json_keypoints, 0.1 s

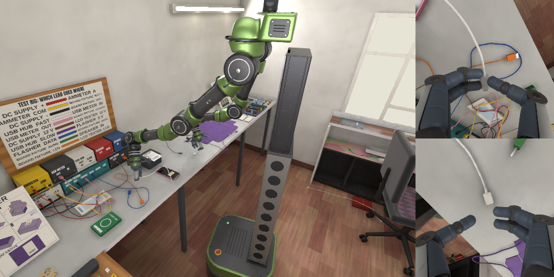R 447 -219 847, 2 -5 -100, 79 -61 4, 27, tips 0 -23 129, 12 21 130, -12 21 130. L 609 278 912, 0 0 -100, -51 86 0, 6, tips 0 13 129, 12 -11 131, -12 -11 131. Base. Camera -78 1079 1757, 28 -82 -50, -94 -33 2
{"right": {"points": [445.1, -213.7, 966.7, 428.4, -204.9, 845.9, 465.6, -233.7, 847.8], "thumb": [0.0, -22.8, 129.3], "index": [11.5, 21.3, 130.3], "middle": [-11.5, 21.3, 130.2]}, "left": {"points": [609.0, 277.7, 1031.9, 602.3, 289.0, 911.9, 615.9, 266.3, 911.9], "thumb": [0.0, 12.5, 128.8], "index": [11.5, -10.9, 130.8], "middle": [-11.5, -11.1, 131.2]}, "base": [0.0, 0.0, 0.000]}

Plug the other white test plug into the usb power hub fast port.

{"right": {"points": [447.4, -212.9, 964.3, 430.4, -204.3, 843.5, 468.4, -232.5, 845.4], "index": [11.5, 21.2, 130.4], "middle": [-11.5, 21.2, 130.3]}, "left": {"points": [608.8, 277.6, 1031.7, 603.7, 286.2, 911.7, 614.0, 269.0, 911.7], "thumb": [0.0, 7.2, 126.4], "index": [11.5, -5.9, 128.5], "middle": [-11.5, -6.1, 128.2]}}
